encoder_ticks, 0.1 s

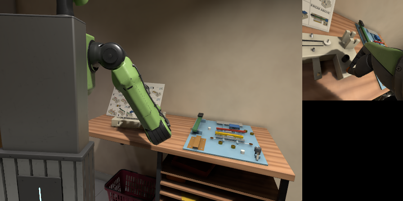R joints -7 33 138 -111 63, 369 -324 904, 0 0 -100, 60 -80 0, 0, tips 15 38 124, 16 56 125, 6 44 74, -10 40 66. Torso joints 707. Base. Camera -659 -333 1235, 98 2 -20, 3 -100 4
1972,2420,3621,779,2763,0,15,38,124,16,56,125,6,44,74,-10,40,66,707,0,0,2048

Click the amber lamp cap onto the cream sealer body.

1957,2421,3616,801,2766,0,15,37,124,16,57,126,6,44,74,-10,40,67,707,0,0,2048
